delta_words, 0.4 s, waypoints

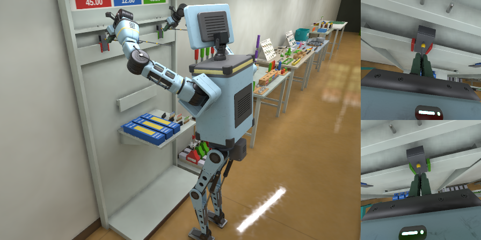R -112 298 2032, -61 67 42, 57 0 82, 5. L -424 299 1593, -60 68 43, 58 -1 81, 5. Base. Camera 961, 0 46 89, 100 0 0

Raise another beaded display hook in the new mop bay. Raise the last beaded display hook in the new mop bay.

R left 1 down 17 away 1 tipaway 0 close 5 L left 2 down 17 away 1 tipleft 1 close 5 B500500500
